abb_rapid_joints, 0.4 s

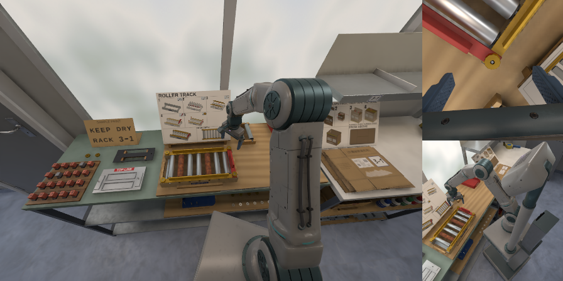R joints -21 33 7 99 -5 48 57, 531 232 139, 0 0 -100, 46 89 0, 105. Torso joints 582. Base. Head 18 48. Camera -1 174 732, 64 21 -74, 31 -95 0
MoveAbsJ [-21.4,33.4,6.5,99.0,-4.8,47.7,57.3], vmax, fine, tool0;
g_MoveTo 104.9;
Set_torso [582.1];
Set_base [0.0,0.0,0.0];
Set_head [18.0,48.0];

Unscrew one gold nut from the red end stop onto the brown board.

MoveAbsJ [-22.4,35.9,5.9,100.5,-5.4,43.8,58.2], vmax, fine, tool0;
g_MoveTo 33.9;
